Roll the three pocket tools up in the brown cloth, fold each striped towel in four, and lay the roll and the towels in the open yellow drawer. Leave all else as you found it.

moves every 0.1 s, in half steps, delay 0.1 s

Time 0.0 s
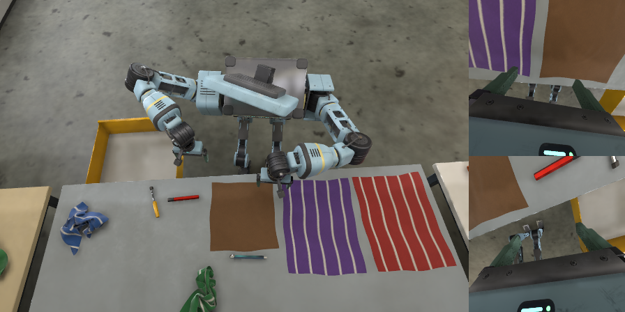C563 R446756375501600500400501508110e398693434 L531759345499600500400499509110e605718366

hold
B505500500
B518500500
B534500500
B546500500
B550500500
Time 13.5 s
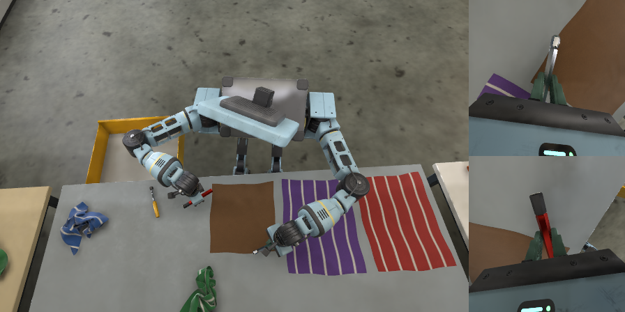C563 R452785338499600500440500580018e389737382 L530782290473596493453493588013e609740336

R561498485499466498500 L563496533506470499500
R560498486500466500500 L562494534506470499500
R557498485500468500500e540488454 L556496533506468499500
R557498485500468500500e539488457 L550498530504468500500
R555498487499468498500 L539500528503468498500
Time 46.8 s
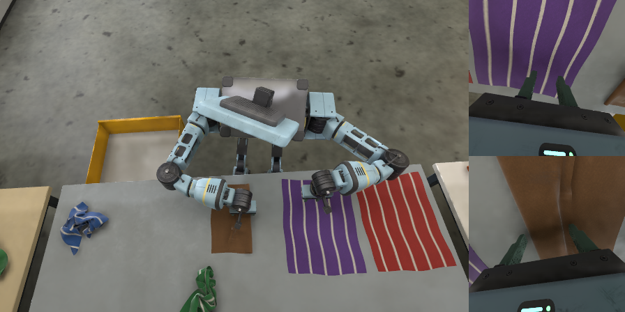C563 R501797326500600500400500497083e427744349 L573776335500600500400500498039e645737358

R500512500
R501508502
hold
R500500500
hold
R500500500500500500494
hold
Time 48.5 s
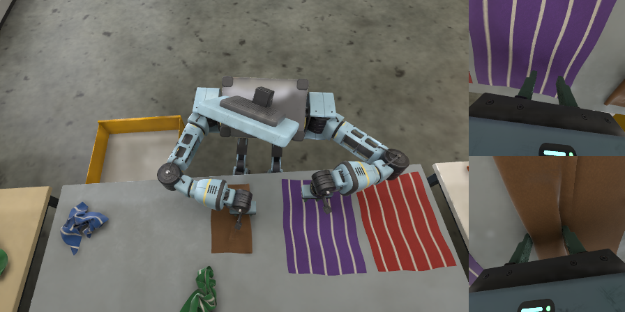C563 R501799326500600500400500497053e426745350 L573776335500600500400500498039e645737358

R490502499500500500494
R490502499
R491500501500500500494
R493500500
hold
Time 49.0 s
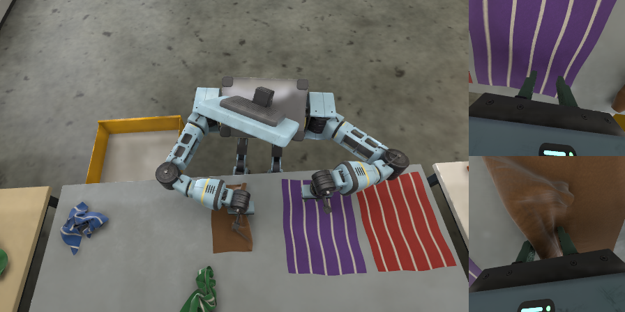C563 R499799326500600500400500497041e424745350 L573776335500600500400500498039e645737358

hold
R500500500500500500494
hold
R500500500500500500494
hold
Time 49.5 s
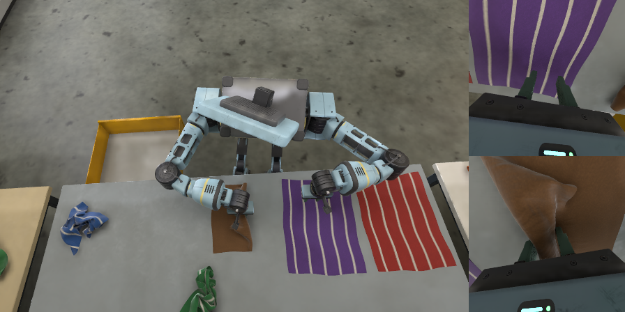C563 R499799326500600500400500497029e424745351 L573776335500600500400500498039e645737358

R500500500500500500496
hold
R500500500500500500494
hold
R500500500500500500494
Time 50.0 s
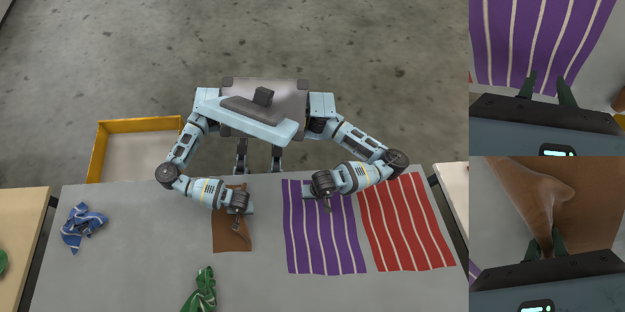C563 R499799326500600500400500497021e424745351 L573776335500600500400500498039e645737358

hold
hold
hold
hold
R500498500499500487500
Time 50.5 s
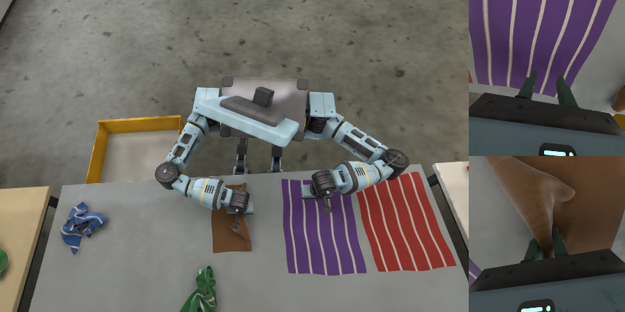C563 R499799326500600500400500497021e424745351 L573776335500600500400500498039e645737358

R499496498499500472500
R494494499500500467500
R496494500500500467500
R497494499500500467500
R497494499500502467500
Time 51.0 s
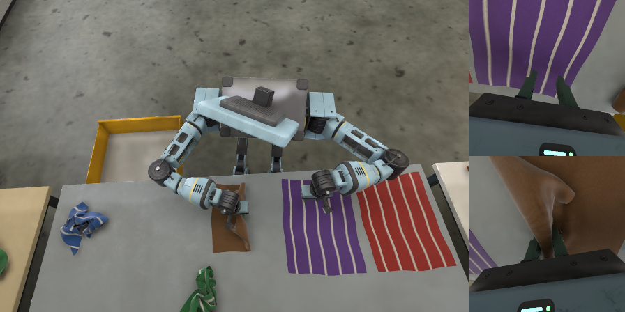C563 R498798326525597501403525497021e412751358 L573776335500600500400500498039e645737358

R496496500500502467500
R496496500500500467500e460522537
R496496500500500467500
R496496500500500467500
R493498500500500467500
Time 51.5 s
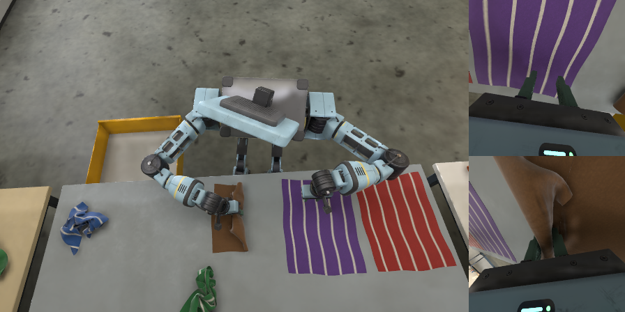C563 R497796326554584501416554498021e401758368 L573776335500600500400500498039e645737358

R493498500499500468500
R493500500500500469500
R496500500501500471500
R497502499502500480500
hold
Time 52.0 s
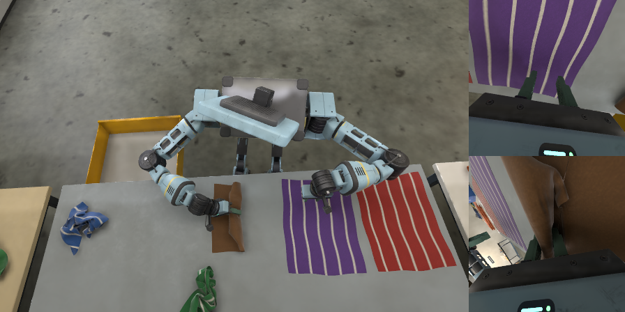C563 R496795326576565502435576498021e396765377 L573776335500600500400500498039e645737358

R500504500
hold
R500504500501500502510
R498502501
R494502501502500503508
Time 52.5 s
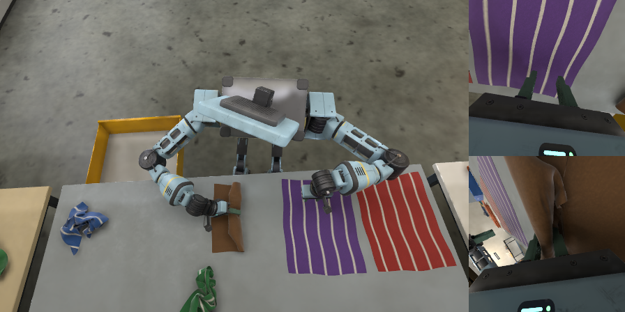C563 R496794326577564501436577498030e396765377 L573775335500600500400500498039e645737358

R491500501
R488500500501500502509
R484496501500500504500
R478500502500500507510
R474498500500500507500
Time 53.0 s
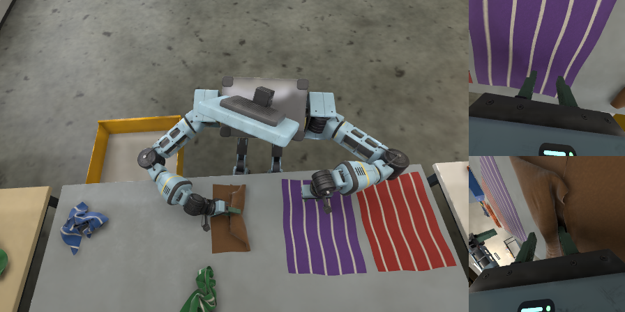C563 R493792326576565501435576498050e394763379 L573776335500600500400500498039e645737358

R469500500501500509509
R471496499501500509500
R477494500502498511504
R483482499502498518500e501470487
R487470499501500528504
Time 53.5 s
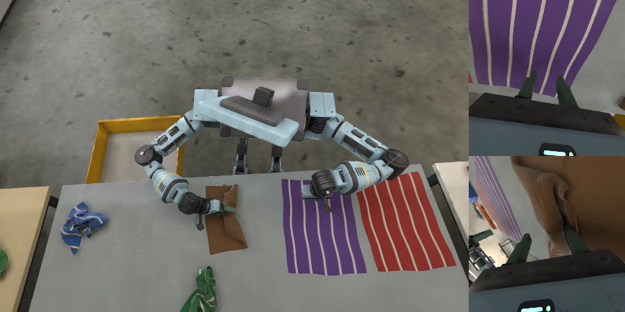C563 R486790326571571502429571498065e392759379 L573776335500600500400500498039e645737358

R490462499500500533500
R491464501499500532500
R494476499500500519500
R497492499500500507500
hold
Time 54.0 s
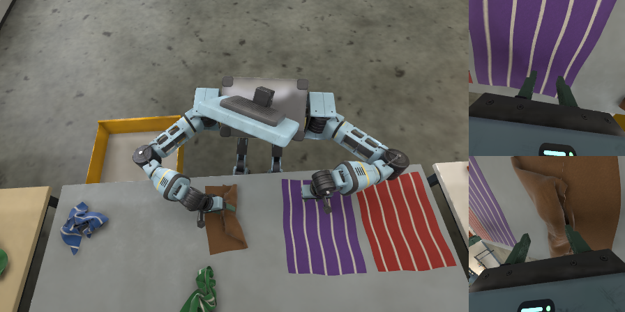C563 R484783325552585501415552498069e395751373 L573776335500600500400500498039e645737358

hold
hold
hold
R501500502
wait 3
R503506501501498513503
R504508500501496528506
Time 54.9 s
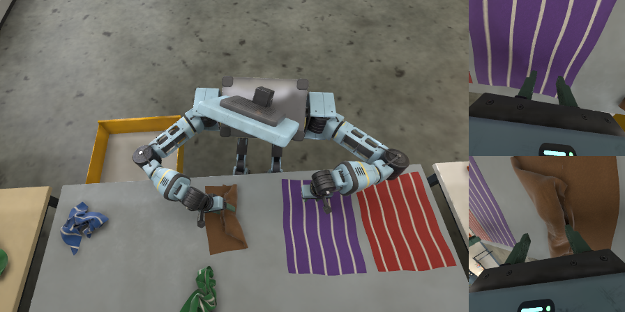C563 R484783326549587501413549497072e396751372 L572775335500600500400500498039e645737358

R511508498498496534500
R511512498498498534504
R511514498500498533500e543472459
R509514499500496533500
R507514500500496533500
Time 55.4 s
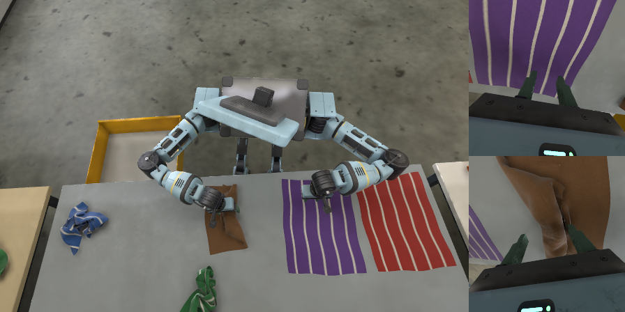C563 R486787325519598501402519494079e407744361 L573776335500600500400500498039e645737358

R504516500499496532500
R500520500499498522500
R500524500500500512503
R498530501500500507500
R498532501499500506500
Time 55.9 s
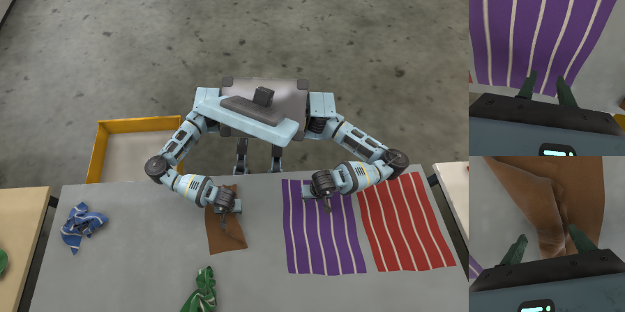C563 R487793325501600500400501492082e414743356 L573776335500600500400500498039e645737358

R500528500
R501526502
R500524500
R500518500
R500510500501500502500
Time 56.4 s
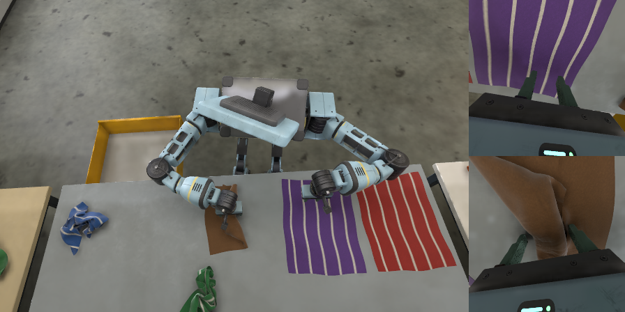C563 R487799325500600500400500493082e415747356 L573776335500600500400500498039e645737358

hold
hold
hold
R500502500499500498494
R498500501500500496500
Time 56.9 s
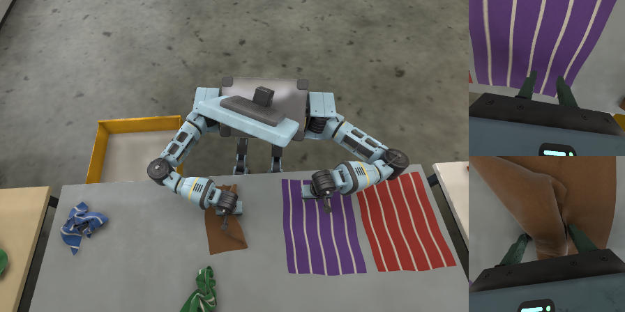C563 R487799325499600500400499493076e415747356 L573776335500600500400500498039e645737358

R498500501500500496494
R497500499501500497500
R497502499501500494494
R496500500500500493500
R494502499500500493494
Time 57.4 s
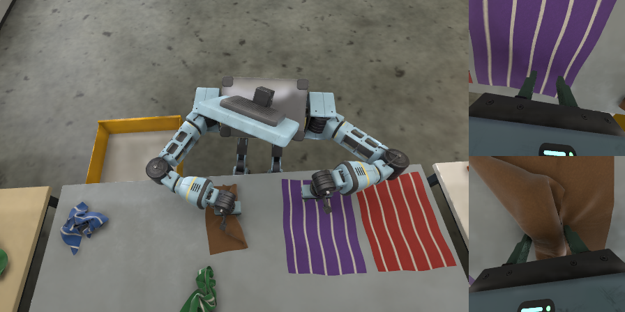C563 R486799325503600500400503492064e413747357 L573776335500600500400500498039e645737358

R493502500502500492500
R493502500502500492494e481496512
R490502499500500493500
R490502499500500493494
R490502499502500492500
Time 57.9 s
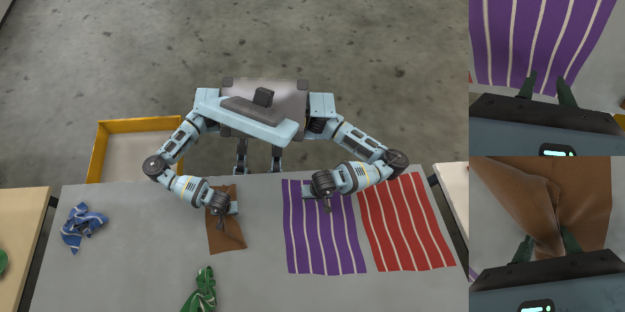C563 R484798325510600500401510492046e409747360 L573776335500600500400500498039e645737358

R490502499502500492494
R490502499501500490500
R490500499501500483494
R493500500500500474500
R494498499501500468494
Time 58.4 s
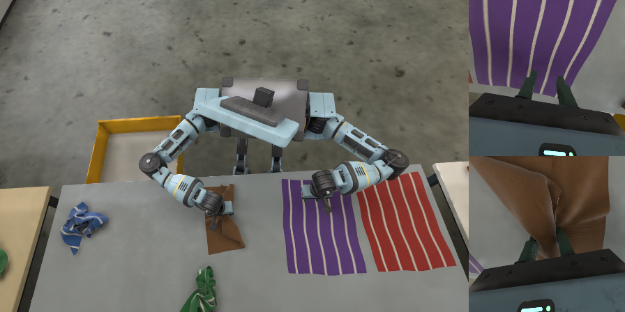C563 R482798325523597501403523492035e403750365 L573776335500600500400500498039e645737358

R493498500501500468500
R494496499501500468496
R494496499502500470500
R497498499502500480500
hold
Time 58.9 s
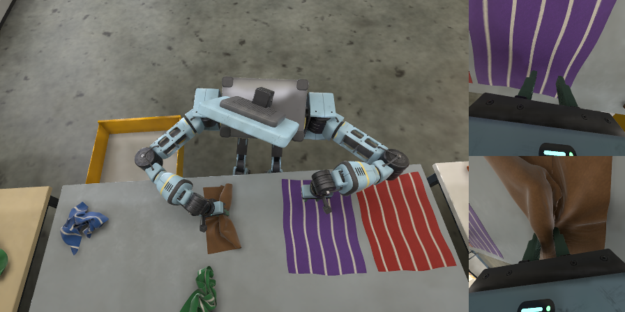C563 R480796325547588504412547493025e395755374 L573776335500600500400500498039e645737358

hold
hold
hold
hold
R494500499500500507511
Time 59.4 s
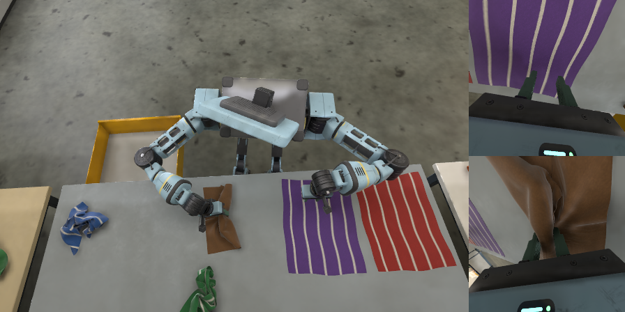C563 R481796325548588504412548493025e395755374 L573776335500600500400500498039e645737358

R488498500500500514520
R486498500499500517500
R486502500500500519511
R486500500500500519500
R486500500499500517508
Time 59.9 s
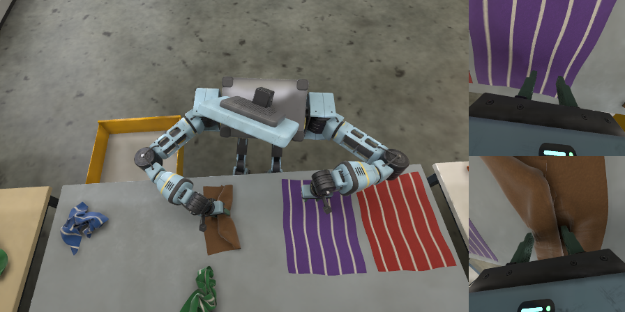C563 R477796324534594503406534493055e397752371 L573776335500600500400500498039e645737358

R486500500497500518500
R486502500498500520509
R486502500500500519500
R486504500500500519508e510484489
R487506499498500520500e511484488
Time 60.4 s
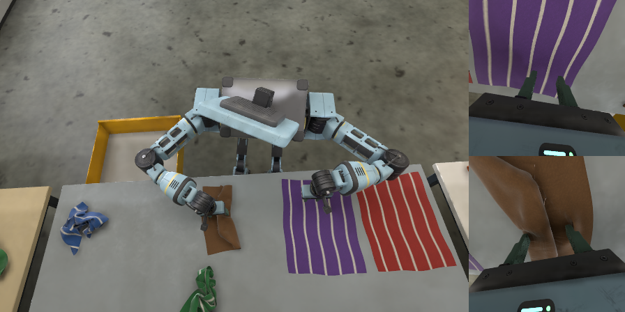C563 R473796324517599501402517493080e400748368 L573775335500600500400500498039e645737358

R487504499498500520500e511488488
R491504501e506494494
R496506500
hold
hold
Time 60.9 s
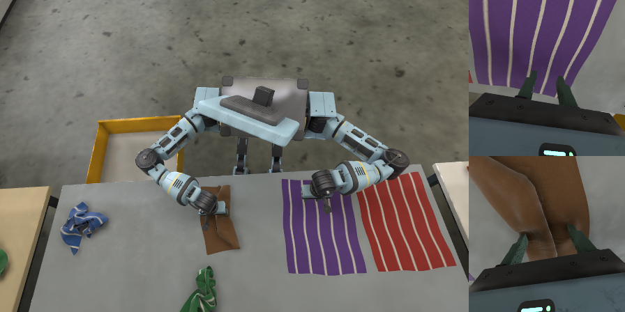C563 R471796324509600500401509493080e401746367 L573776335500600500400500498039e645737358

R496502500500500512500
R493498500499500522500
R493496500499498524500
R493496500499500522500
R488498500501500516500
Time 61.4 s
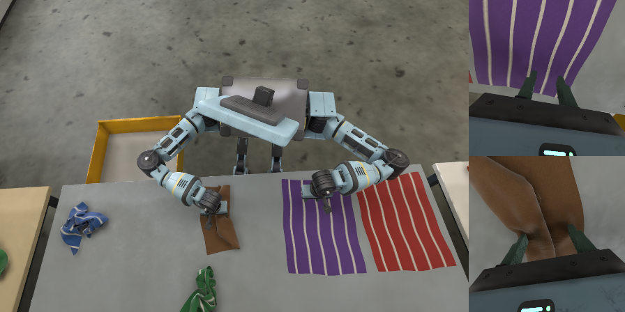C563 R470795324495600499400495492080e405744363 L573776335500600500400500498039e645737358

R488500500
R483498499
R480496498
R478496499499500503500
R478498499
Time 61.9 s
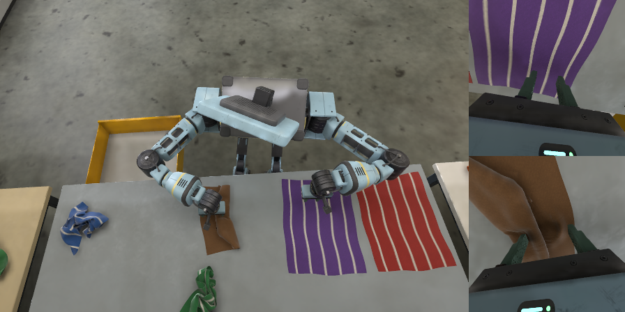C563 R465794323491600499401491492080e404743364 L573776335500600500400500498039e645737358

R478498499
R478498499
R478498499
R479500497
R482500497
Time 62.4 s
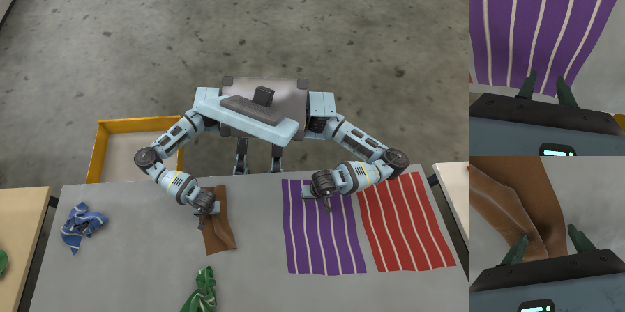C563 R460793323490600499401490492080e400743367 L573776335500600500400500498039e645737358

R483500499
R488502500
hold
hold
hold
